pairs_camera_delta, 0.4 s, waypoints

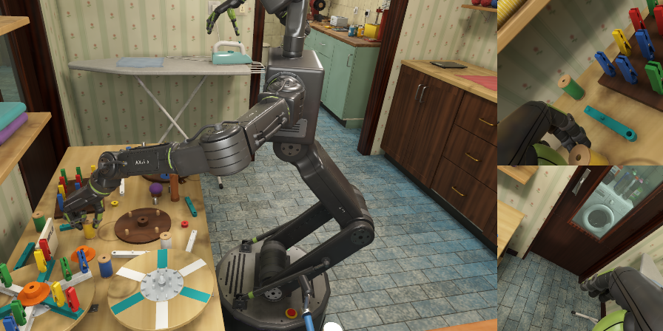R -105 -555 1462, -5 87 48, -100 -8 3, 96, tips 15 -12 123, 21 106 124, 4 106 125, -13 107 122, -28 104 102. L -427 155 936, -6 87 49, 100 6 1, 21, tips 15 -29 124, 23 -66 125, 6 -64 125, -10 -40 63, -21 -39 57. Base. Camera 1437, 5 -87 -49

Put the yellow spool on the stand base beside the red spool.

R: position x=+0 y=+0 z=+1 | L: position x=+1 y=+0 z=+0 rotation rx=-0.1 ry=+0.2 rz=+0.0 grip=-15 thumb thumb_x=+1 thumb_y=-9 thumb_z=-2 index index_x=-1 index_y=+6 index_z=-1 middle middle_x=+0 middle_y=+3 middle_z=-1 ring ring_x=+0 ring_y=+0 ring_z=-4 little little_x=+0 little_y=-1 little_z=-3 | base forward=-1 left=+0 turn_left=+0.0
